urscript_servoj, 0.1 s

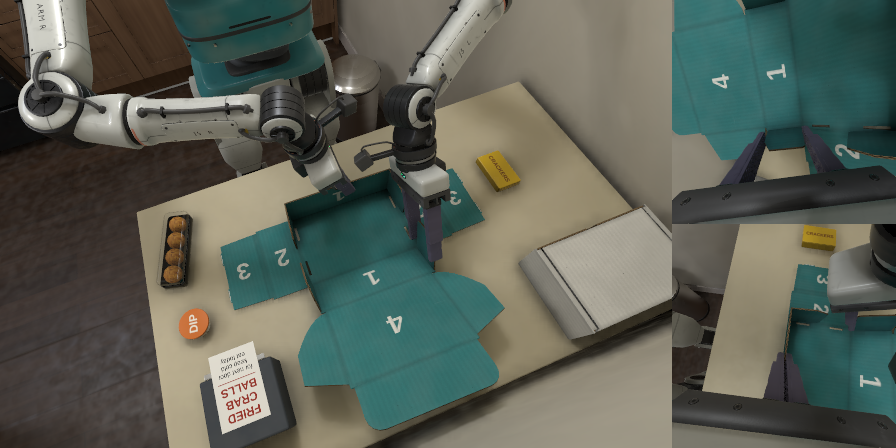R joints 70 13 -86 87 76 -69 -18, 441 81 863, 0 35 -94, 100 0 0, 2. L joints 78 36 -101 92 48 -59 -18, 607 176 857, 52 1 -85, -85 0 -52, 66. Torso joints 403. Camera 806 -36 1471, -43 10 -90, 33 94 -5
servoj([1.2156, 0.2229, -1.5030, 1.5099, 1.3347, -1.2001, -0.3140]) # right
rq_move(250) # right
servoj([1.3648, 0.6272, -1.7609, 1.6010, 0.8389, -1.0343, -0.3207]) # left
rq_move(123) # left
set_torso([0.403])

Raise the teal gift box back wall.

servoj([1.2111, 0.2198, -1.5083, 1.5034, 1.3275, -1.1964, -0.3131]) # right
rq_move(254) # right
servoj([1.3506, 0.6586, -1.7721, 1.6911, 0.7295, -1.0446, -0.2324]) # left
rq_move(91) # left
